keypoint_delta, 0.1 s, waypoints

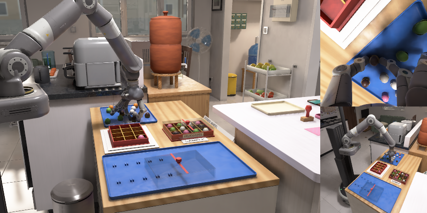R -143 507 1498, 0 100 0, -87 0 50, 27, tips 0 -24 176, 30 125 157, 0 26 177, -30 125 157. Base. Camera 535, 0 29 96, 100 1 0

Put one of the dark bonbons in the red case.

R500474490487500507512500493t500504499i500500499m500494498r500500499 B501500500
